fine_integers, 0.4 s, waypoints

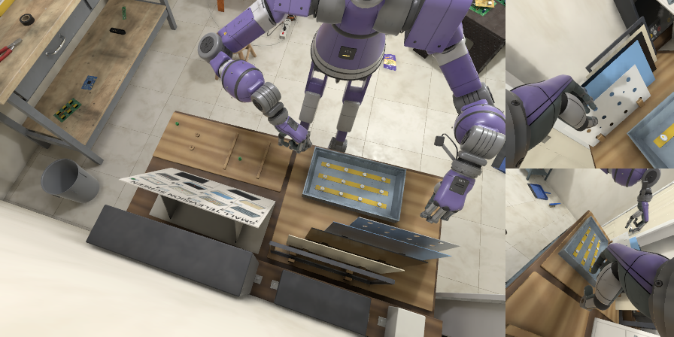R 397 -90 956, 33 1 -94, 2 100 2, 17, tips 17 24 106, 17 69 107, 7 44 74, -10 41 66. L 514 328 1031, 29 -1 -96, -94 19 -29, 14, tips 15 -32 124, 23 -61 125, 6 -61 125, -10 -40 66. Camera 836 -28 1853, -34 -18 -92, -31 95 -7
39690,-8975,95640,285,28054,265,1709,1666,2429,10599,1703,6895,10731,655,4381,7371,-990,4051,6604,51383,32759,103109,-18414,22444,-2822,1406,1495,-3223,12441,2342,-6141,12534,625,-6118,12537,-1005,-4031,6632

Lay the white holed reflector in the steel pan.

40154,-15650,96652,447,28275,75,1728,1650,2488,10600,1667,6903,10732,657,4361,7309,-993,4068,6548,56643,29584,104233,-19912,20859,-3305,1412,1517,-3270,12451,2351,-6068,12546,638,-6117,12546,-1005,-4029,6594
